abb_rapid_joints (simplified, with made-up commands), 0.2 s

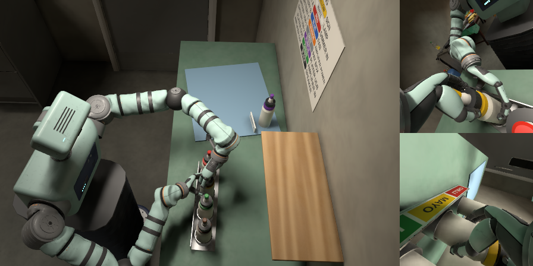R joints 62 24 -54 104 38 -59 -16, 542 98 96, 84 11 -53, -13 99 0, 50, tips 13 7 105, 18 70 105, 3 70 105. L joints 91 47 -62 71 154 -103 -37, 545 95 176, 0 1 -100, 40 92 0, 39, tips 14 -12 105, 20 -63 105, 5 -64 105. Torso joints 205. Base. Camera 621 -439 1306, -11 54 -83, 98 20 0
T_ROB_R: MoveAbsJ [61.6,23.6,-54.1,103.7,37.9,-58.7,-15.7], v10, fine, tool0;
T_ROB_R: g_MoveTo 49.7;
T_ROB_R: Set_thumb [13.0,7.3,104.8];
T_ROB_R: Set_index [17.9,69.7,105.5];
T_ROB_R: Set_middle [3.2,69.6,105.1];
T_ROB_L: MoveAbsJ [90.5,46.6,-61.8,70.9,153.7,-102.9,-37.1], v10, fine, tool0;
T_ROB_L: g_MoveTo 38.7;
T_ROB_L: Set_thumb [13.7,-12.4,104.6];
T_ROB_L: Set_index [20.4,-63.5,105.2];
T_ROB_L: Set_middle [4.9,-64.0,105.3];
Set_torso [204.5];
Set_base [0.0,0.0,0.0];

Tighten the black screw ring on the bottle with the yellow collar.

T_ROB_R: MoveAbsJ [61.6,23.5,-54.1,103.7,37.9,-58.7,-15.7], v10, fine, tool0;
T_ROB_R: g_MoveTo 35.2;
T_ROB_R: Set_thumb [16.9,43.3,95.8];
T_ROB_R: Set_index [16.8,47.1,101.0];
T_ROB_R: Set_middle [3.6,55.3,101.8];
T_ROB_L: MoveAbsJ [90.4,47.0,-61.8,71.8,152.8,-101.5,-36.1], v20, fine, tool0;
T_ROB_L: g_MoveTo 40.8;
T_ROB_L: Set_thumb [13.7,-11.4,104.6];
T_ROB_L: Set_index [20.3,-65.0,105.2];
T_ROB_L: Set_middle [4.9,-66.0,105.3];
